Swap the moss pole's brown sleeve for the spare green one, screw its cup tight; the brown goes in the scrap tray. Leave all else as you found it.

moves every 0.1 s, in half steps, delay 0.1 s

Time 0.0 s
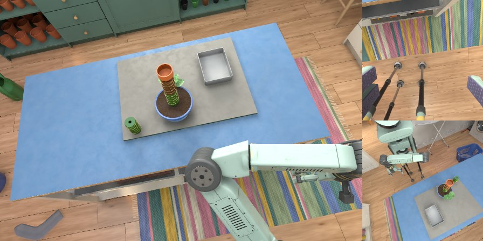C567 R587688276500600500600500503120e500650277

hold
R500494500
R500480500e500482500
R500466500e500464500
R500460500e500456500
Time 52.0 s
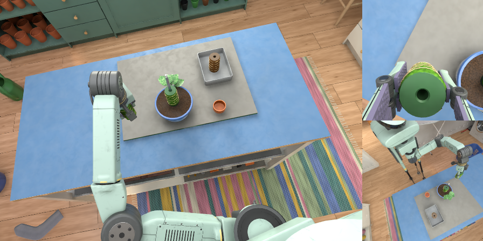C567 R431669338485597520580500559046e448645243

R526392514500520500500
R536398520500524500500
R548406525500526502500
R564420535500522502500
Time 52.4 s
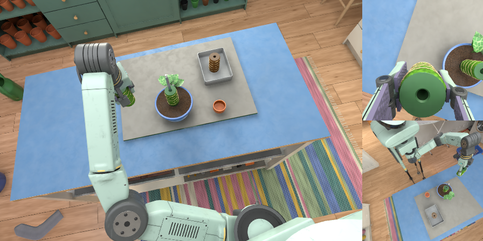C567 R437650341489597522588500547046e452637249

R577436542500518500500
R588458546500516500500
R590478547500516500500
R588492546500514500500
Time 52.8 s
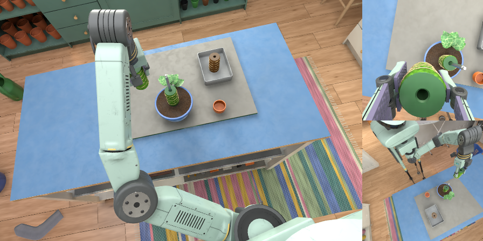C567 R455637351491597523594500534046e460629262

R579504542500512500500
R560512532
R544516524
R522510513
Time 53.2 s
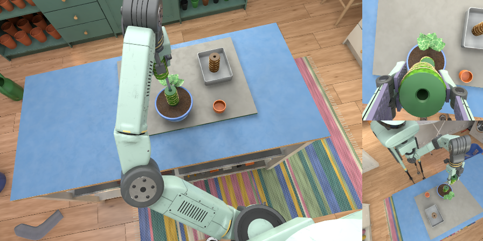C567 R469639358492597523596501529046e462628268

R507504504
hold
hold
R500512500
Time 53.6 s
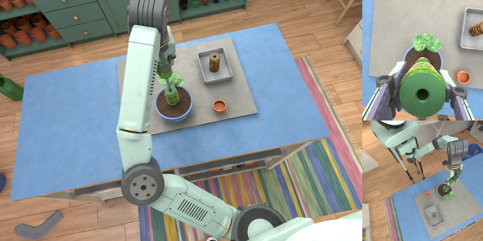C567 R470640359493597523596500529046e462629269

R500526500
R498532500
R498536500500502498500
R500550500
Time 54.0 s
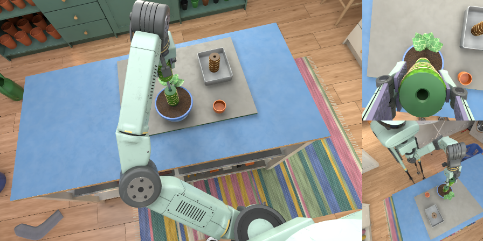C567 R469645359493597524596500529046e461631268

R500570500
R500582500
R500582500500500500500
R500564500
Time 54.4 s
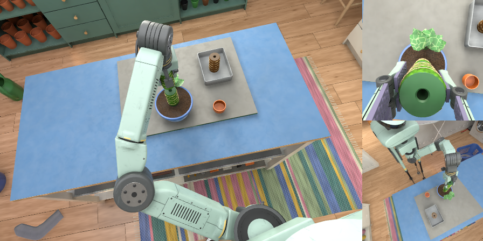C567 R469660359493597524596500528046e456637265

R500544500
R500522500
hold
hold
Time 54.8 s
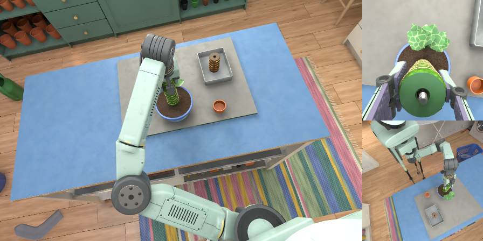C567 R469668359493597524596500528046e453642263

hold
R500500500500500500511
hold
hold
hold
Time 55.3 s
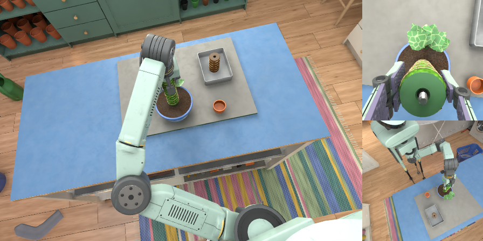C567 R469668359493597524596500528058e453642263

hold
hold
R505500489500500500530
R509498469
R517496442
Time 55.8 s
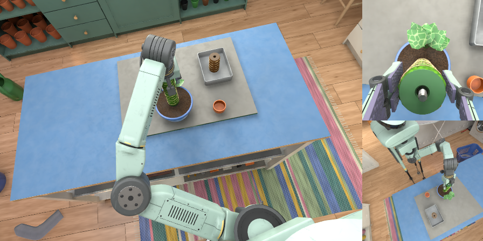C567 R470668356493597524596500528063e452642261

R526494420
R535496424500498500500
R541502444498492500500
R553506475495480497500
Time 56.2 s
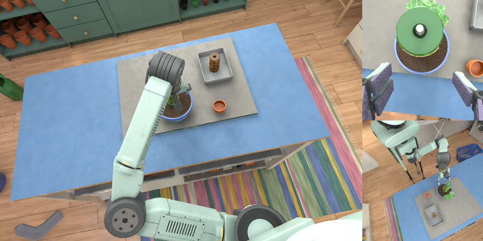C567 R477667342492597524595500531087e450642250

R565510504493464494500
R581514524492452492500
R588516536492448492500e532480585
R589520540492446492500e536488594
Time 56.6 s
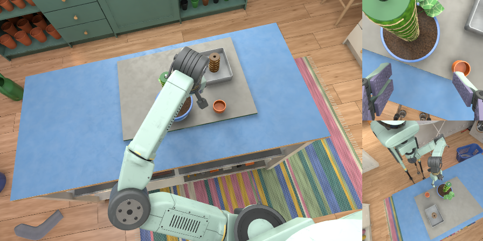C567 R492669345490598516581499558087e455636260

R589530542490442492500e537500599
R582538537492440492500e533510589
R568546527493442492500e527514570
R555556520496442491500e521510546
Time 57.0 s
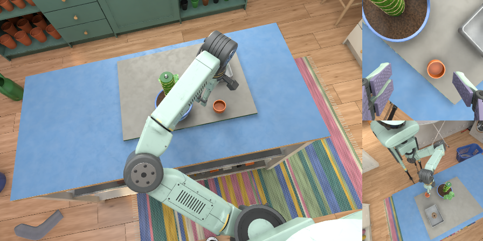C567 R509677353491599506551500586087e462637278

R546570516498438489500e511516533
R534582512498438489500e495546532
R525590506498438489500e485558523
R518580502500446490500
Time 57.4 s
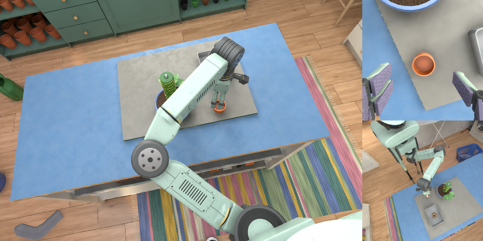C567 R517693355496600500509500600087e463644285

R510560500499460494500
R504536499501476496500
R502516498500490498500
hold
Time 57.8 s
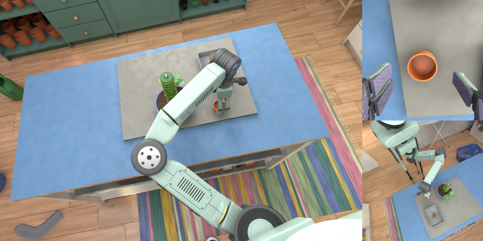C567 R518702355499600500488500599087e461647286

hold
hold
R500516502500500500482
R500536500
R500554500
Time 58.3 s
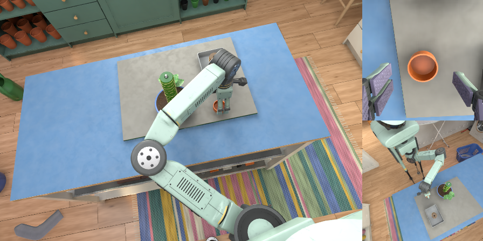C567 R518704355500600500488500599086e461649286

R498560500
R500554500
R500542500500500498477
R500522500
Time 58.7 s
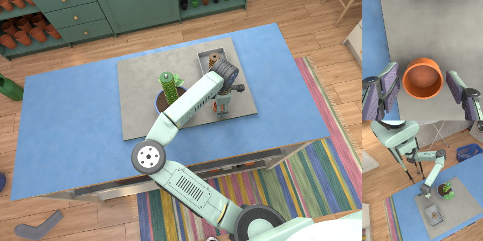C567 R518715355499600500488500599069e460653287

hold
hold
hold
R500476500
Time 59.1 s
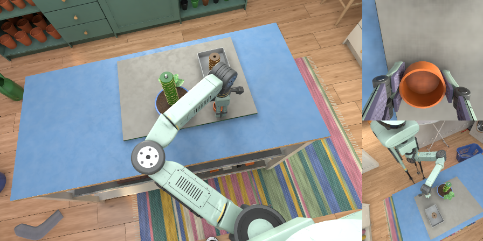C567 R518717355500600500488500599052e459655286

R500452500
R498446500500496500500
R496452499500490500500
R494444501500476502500
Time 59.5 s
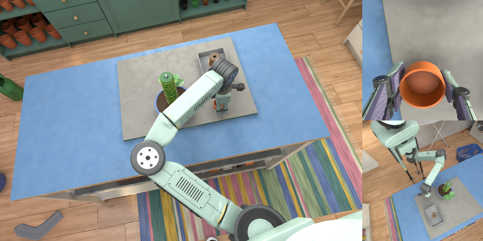C567 R518709355500600500486500599051e460650285

R492428500500466502500
R489408502500454500500
R487394501500446500500e512468494
R487386501500442500500e515466495
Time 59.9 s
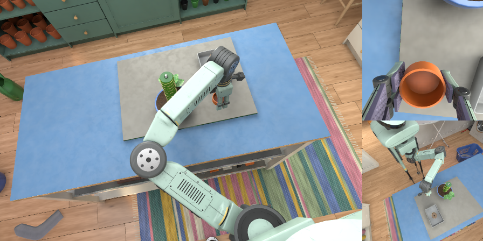C567 R516693355500600501461499592051e462641283

R485386501498442500500
R481386502500440500500e524452493
R477392501500436500500e521464498
R469410501500436500500e520466494
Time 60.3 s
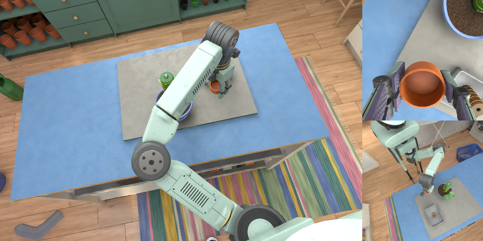C567 R513669355500600501426500567051e466633282

R460426503498438502500
R444436504500442502500
R427442504500442500500e502490492
R406458506500442500500e493504492
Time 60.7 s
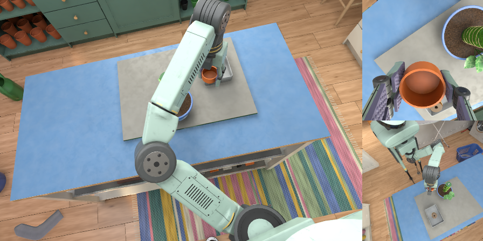C567 R503654356500600500405500530051e469627279

R394474507500440500500e494500490
R398486508500444502500
R408494506500452502500
R431500505500466502500
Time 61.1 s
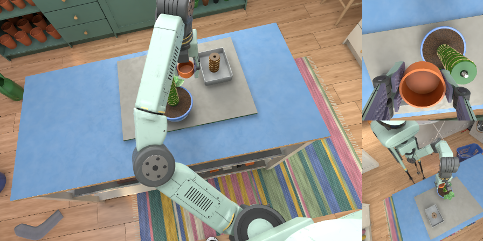C567 R485648357501600500400501493051e468627278

R452504504502478502500
R460504503502484502500
R458504503500484502500
R469502501500488500500
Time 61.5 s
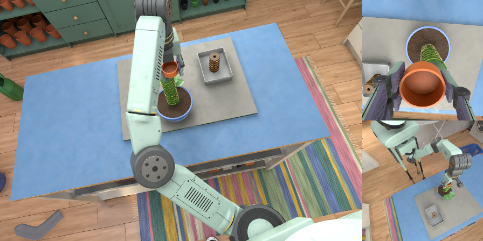C567 R474648358500600500403500474051e468627277

hold
R500500500
hold
hold
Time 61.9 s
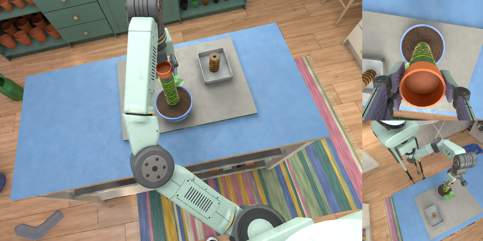C567 R470649358500600500405500469051e468628277

hold
R500506500
R500512500
R500516500
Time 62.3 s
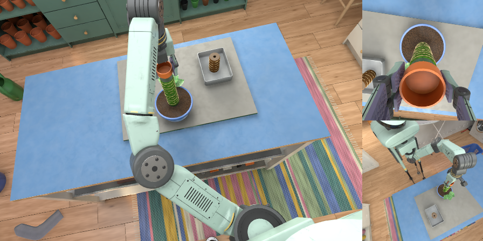C567 R470650358500600500405500469051e467628277

R500514500
hold
R500502500500508500500
R500500500500546500500
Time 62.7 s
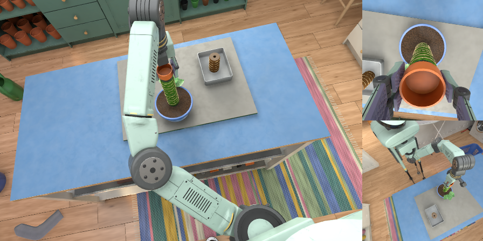C567 R470652358500600500404500471051e466629276

R500502500500590500500
R500502500500612500500
R500502500500618500500e494512507
R500502500500620500500e497504503
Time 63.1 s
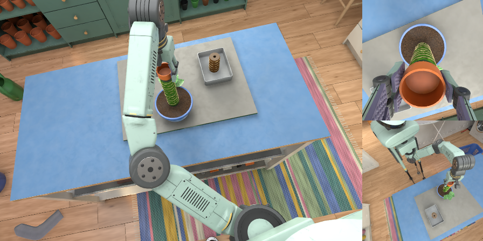C567 R470652358500600500409500541052e465632278

R500502500500618500500e500500502
R500502500500618500500e500500502
R500502500500616500500e500500500
R500502500500616500500e500500500
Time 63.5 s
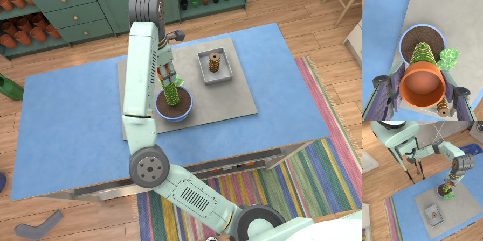C567 R470652358500600500469500595051e465632278

R500502500500618500500e500500500
R500502500500618500500e500500500
R500502500500618500500
R500502500500616500500e498500500
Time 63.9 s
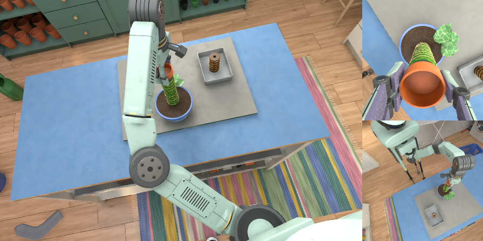C567 R470652358500600500550500586051e465632278

R500502500500618500500e500498498
R500502500500620500500e500498498
R500502500500610500510e500502500
R500502500500570500509
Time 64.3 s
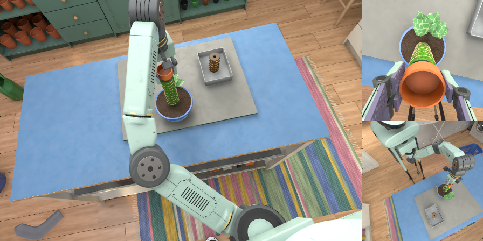C567 R470652358500600500598500522053e465632278

hold
R500498500500506500500
hold
hold
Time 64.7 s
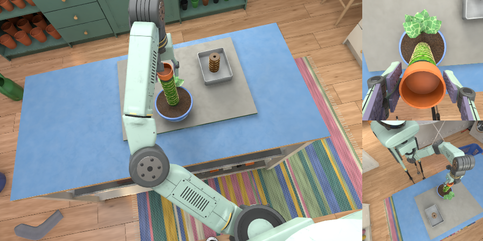C567 R470652358500600500600500509061e465632278

hold
R500500502500450500500
R500500502500400500500
R500500500500376500500
R500500498500372500500e510474484
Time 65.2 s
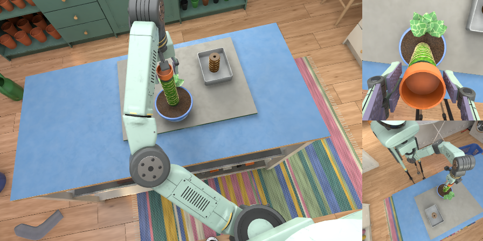C567 R470652358500600500591500541061e465631278

R500500500500374500500
R500498500500374500500e506484491
R500500500500374500500e501496496
R500502500500376500500e498500498
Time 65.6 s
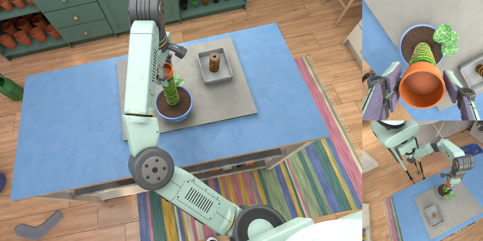C567 R470652358500600500524500597061e467627275

R500500500500376500500e500502500
R500498500500374500500e500500500
R500500500500376500500e500500500
R500500500500374500500e498500500
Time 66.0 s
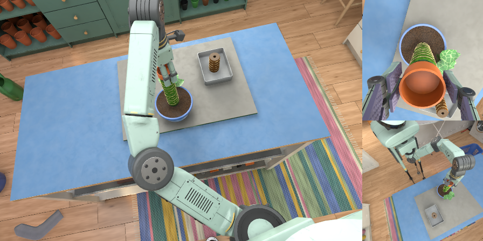C567 R470652358500600500431500573061e467627275

R500500500500374500500e498502500
R500500500500374500500e500500500
R500502500500376500500e500500500
R500500500500374500500e500500500
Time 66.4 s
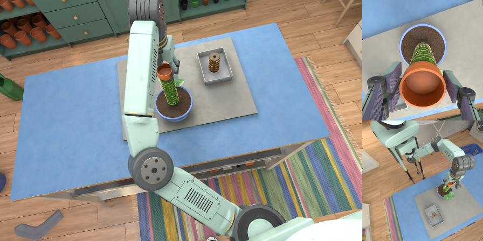C567 R470652358500600500400500492061e467627275

R500500500500374500500e500500500
R498500500500374500500e500500500
R500500500500376500500e500500500
R500500500500374500500e500500500
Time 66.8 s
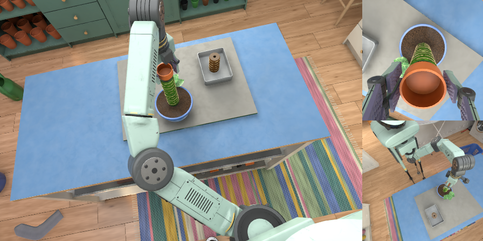C567 R470652358500600500445500417061e467627275

R500500500500376500500e500500502
R500500500500376500500e500500502
R500500500500374500500e500500502
R500500500500374500500e500500500
